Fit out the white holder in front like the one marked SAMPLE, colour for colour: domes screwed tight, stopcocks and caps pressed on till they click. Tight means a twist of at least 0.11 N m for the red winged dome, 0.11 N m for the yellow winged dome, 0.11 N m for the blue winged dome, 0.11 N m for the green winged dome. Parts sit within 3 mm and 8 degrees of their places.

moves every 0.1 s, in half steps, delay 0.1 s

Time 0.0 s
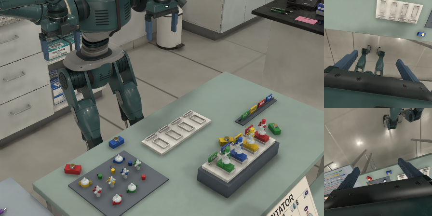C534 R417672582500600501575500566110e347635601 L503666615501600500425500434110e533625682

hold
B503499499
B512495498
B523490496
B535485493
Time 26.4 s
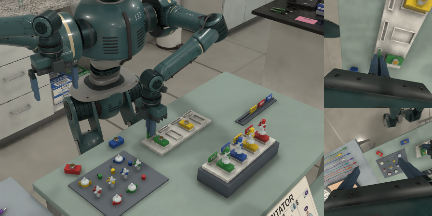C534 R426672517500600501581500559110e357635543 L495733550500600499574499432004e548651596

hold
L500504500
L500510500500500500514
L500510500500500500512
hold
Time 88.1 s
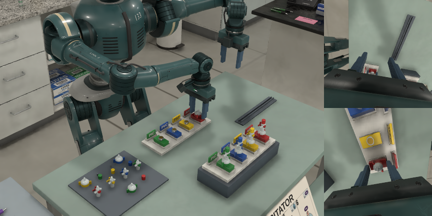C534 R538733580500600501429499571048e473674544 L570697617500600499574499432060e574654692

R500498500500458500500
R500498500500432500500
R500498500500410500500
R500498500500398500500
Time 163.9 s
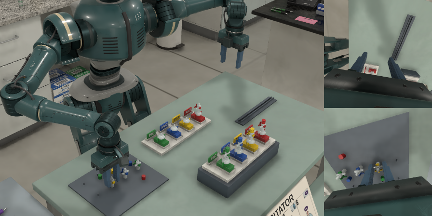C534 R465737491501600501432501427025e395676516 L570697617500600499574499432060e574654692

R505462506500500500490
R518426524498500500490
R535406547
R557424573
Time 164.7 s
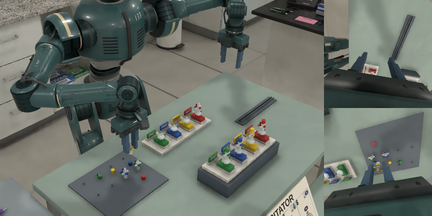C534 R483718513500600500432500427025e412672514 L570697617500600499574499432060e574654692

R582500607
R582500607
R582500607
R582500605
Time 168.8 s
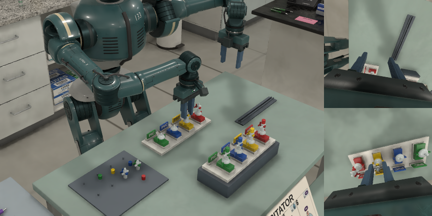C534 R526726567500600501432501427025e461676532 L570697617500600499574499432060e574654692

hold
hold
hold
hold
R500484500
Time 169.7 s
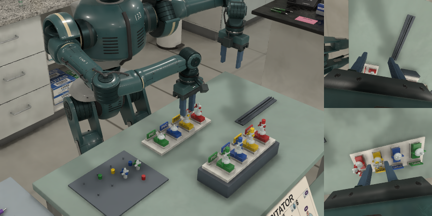C534 R525720566500600501432501427039e459673530 L570697617500600499574499432060e574654692

R440490421
R429500406
R426502403
R424500401
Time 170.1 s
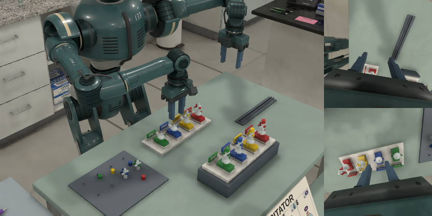C534 R512717549501600501432501427039e441673520 L570697617500600499574499432060e574654692

R424500399
R424500399
R424500401
R424502401
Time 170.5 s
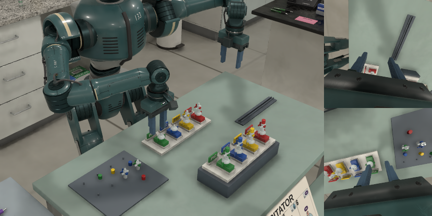C534 R496717528501600502432502427039e420672514 L570697617500600499574499432060e574654692

R424504403
R429516406
R438528416
R454536438500498502500
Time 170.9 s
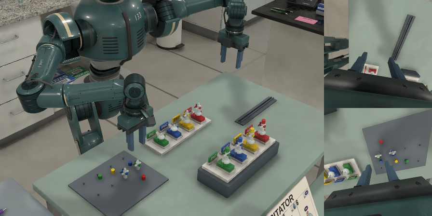C534 R480720508501600501432502427039e404672514 L570697617500600499574499432060e574654692

R472536462
R488532483
R496524496
R500512500
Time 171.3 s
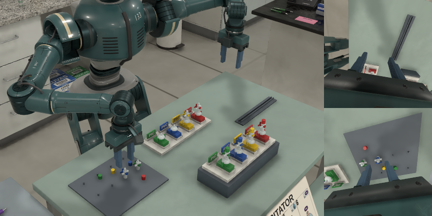C534 R474727501500600502432501426039e402674515 L570697617500600499574499432060e574654692

R500506500
hold
hold
hold
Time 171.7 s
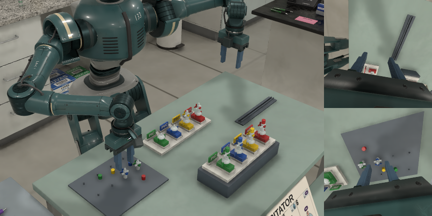C534 R474728501500600501432501426039e401675515 L570697617500600499574499432060e574654692

R502510502
R502522502498500498500
R502536500
R500540498498502500489
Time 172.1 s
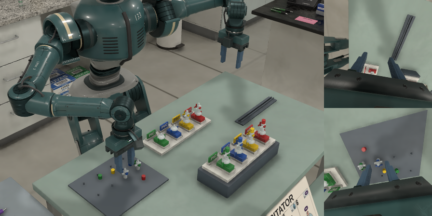C534 R475732501501600500432501426039e401676515 L570697617500600499574499432060e574654692

R500532500
R500518500
R500506500
hold
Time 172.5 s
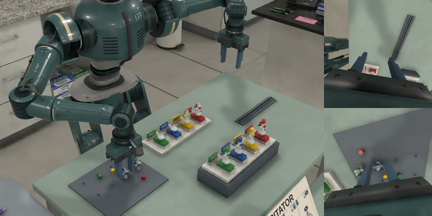C534 R475737501500600500432500427036e402678516 L570697617500600499574499432060e574654692

R500500500500500498487
hold
hold
hold
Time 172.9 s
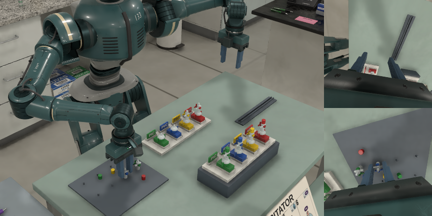C534 R475737501501600500432501427025e401678516 L570697617500600499574499432060e574654692

R502484502500500502490
R505462506500500502490
R518428524
R532408545e525462492
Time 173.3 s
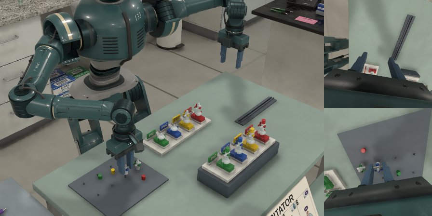C534 R475732502500600500432500427025e402677515 L570697617500600499574499432060e574654692

R551424573
R567458592
R574484601
R576494605
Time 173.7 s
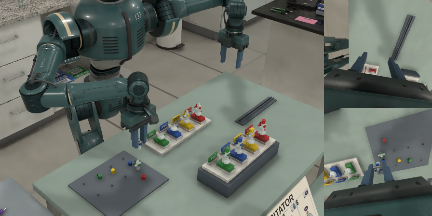C534 R489718521500600500432500427025e416672514 L570697617500600499574499432060e574654692

R576500607500500498500
R576502605
R574500601
R569500596
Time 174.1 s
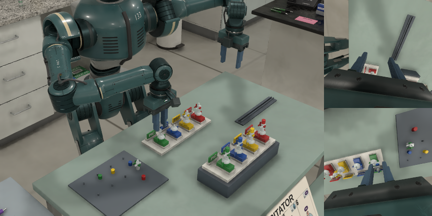C534 R504718540500600500432500427025e431673517 L570697617500600499574499432060e574654692

R556502577
R539504555
R521508526
R507512509
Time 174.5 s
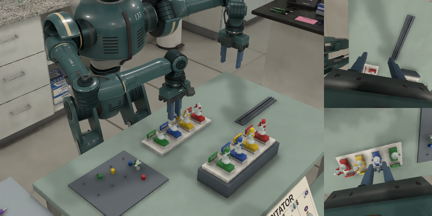C534 R515719555500600500432500427025e448673523 L570697617500600499574499432060e574654692

R500512500
R500510500
hold
hold
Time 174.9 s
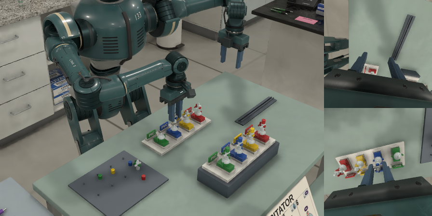C534 R515721555500600500432500427025e448674523 L570697617500600499574499432060e574654692

hold
R500508500502502500500
R498516500
R498520498502502502500
R500520500
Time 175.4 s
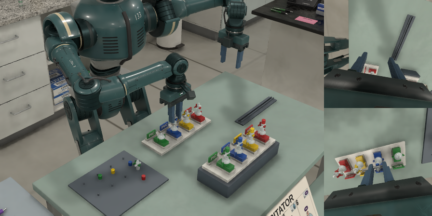C534 R515723555500600501431501428025e448676524 L570697617500600499574499432060e574654692

R500518500
R500516500
R500512500
R500512500
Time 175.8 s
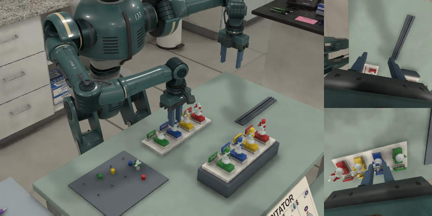C534 R515726555500600501431501428025e448677524 L570697617500600499574499432060e574654692

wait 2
R500502500
R500494500
R500492500
hold
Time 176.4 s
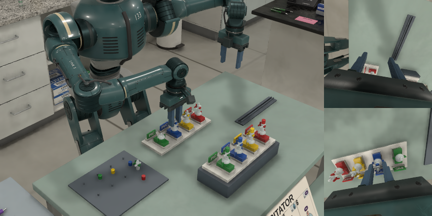C534 R515725555500600501431501428025e448677524 L570697617500600499574499432060e574654692

hold
hold
R500502500
R500506500
R500508500
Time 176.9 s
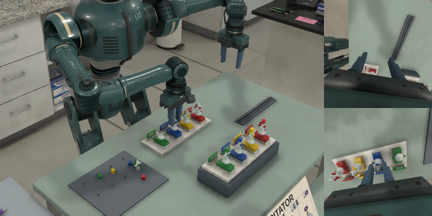C534 R515725555500600501431501428025e447677524 L570697617500600499574499432060e574654692

R500506500500500500515
R500504500500500500511
hold
hold
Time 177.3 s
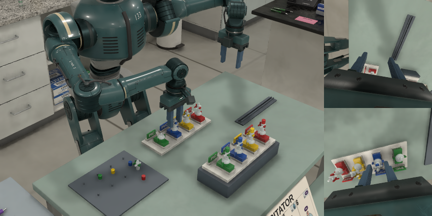C534 R515726555500600501431501428039e447677524 L570697617500600499574499432060e574654692

hold
hold
R500484500
R498468498
R491458489500500500503
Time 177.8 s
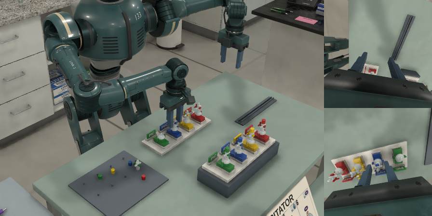C534 R515724555500600501431501428036e447676523 L570697617500600499574499432060e574654692

R481458474
R465472449
R449490425
R439500411500498500500
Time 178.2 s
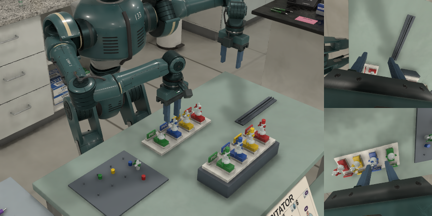C534 R509717547500600501431501428039e438673519 L570697617500600499574499432060e574654692

R435502406
R433502404
R433504406
R439516411
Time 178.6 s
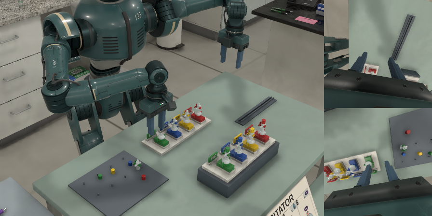C534 R495717527500600501431501427039e420672514 L570697617500600499574499432060e574654692

R446528419
R460536441
R475536464
R490530483
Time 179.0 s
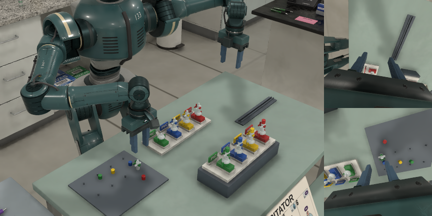C534 R485723513500600501431501427039e410674514 L570697617500600499574499432060e574654692

R497524494
R500514500500500500500
hold
hold
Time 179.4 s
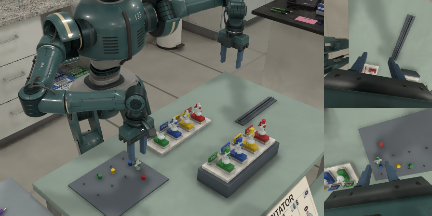C534 R484728511500600501432501427039e409676514 L570697617500600499574499432060e574654692

hold
R502512500
R502524500500498500500
R502536500
R502540500498500500489
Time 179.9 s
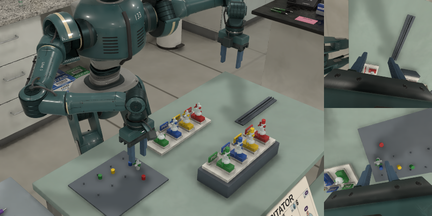C534 R484731511500600501432501427039e410677515 L570697617500600499574499432060e574654692

R500534500
R500520500500500500500
hold
hold
